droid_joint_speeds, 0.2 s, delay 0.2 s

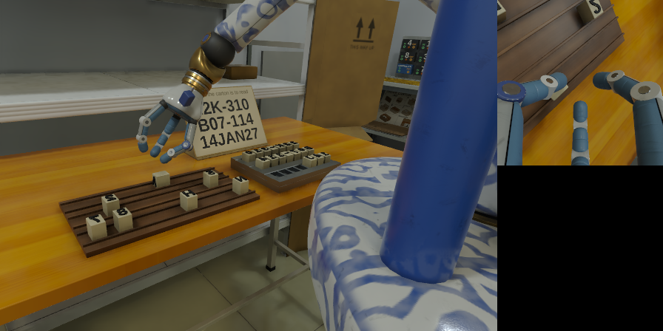R joints -17 58 37 87 10 41 -37, 366 463 90, -37 47 -80, 44 85 30, 34, tips 0 -25 146, 22 12 147, -22 13 146. Torso joints 519. Base. Camera -266 293 315, 93 -3 -37, -2 -100 5

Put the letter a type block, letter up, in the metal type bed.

[-0.71, -0.17, -0.56, -0.16, -0.38, 0.16, 0.68, 0.76, 0.000, 0.000, 0.000, 0.000, 0.000, 0.000, 0.000, 0.000, 0.000, 0.000, 0.000, 0.000, 0.00]
